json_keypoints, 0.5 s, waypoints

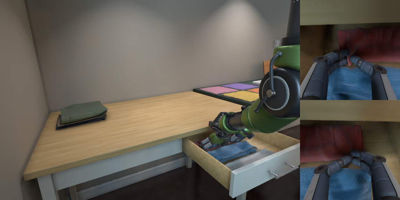R 459 -96 716, 59 -14 -80, -1 -98 17, 0, tips 0 -5 137, 12 9 142, -12 10 142. L 460 92 716, 59 13 -80, -1 -99 -17, 1, tips 0 8 139, 12 -10 142, -12 -11 143. Base. Camera -130 625 1184, 89 -37 -26, -39 -92 -5
{"right": {"points": [388.0, -79.2, 811.5, 458.6, -86.6, 714.2, 458.4, -106.3, 717.7], "thumb": [0.0, -4.8, 137.3], "index": [11.5, 9.3, 142.1], "middle": [-11.5, 10.2, 141.8]}, "left": {"points": [388.7, 76.1, 812.0, 459.5, 81.2, 714.7, 459.6, 102.3, 718.2], "thumb": [0.0, 7.7, 139.1], "index": [11.5, -10.3, 142.5], "middle": [-11.5, -11.4, 142.5]}, "base": [0.0, 0.0, 0.000]}

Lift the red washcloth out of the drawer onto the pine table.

{"right": {"points": [388.0, -71.0, 808.6, 458.6, -85.6, 712.2, 458.5, -105.0, 717.1], "thumb": [0.0, -4.7, 141.0], "index": [11.5, 5.6, 142.7], "middle": [-11.5, 6.0, 143.1]}, "left": {"points": [388.5, 66.9, 808.7, 459.1, 79.8, 712.0, 459.2, 99.2, 716.7], "thumb": [0.0, 5.2, 140.1], "index": [11.5, -5.5, 142.9], "middle": [-11.5, -7.3, 143.5]}, "base": [0.0, 0.1, 0.000]}
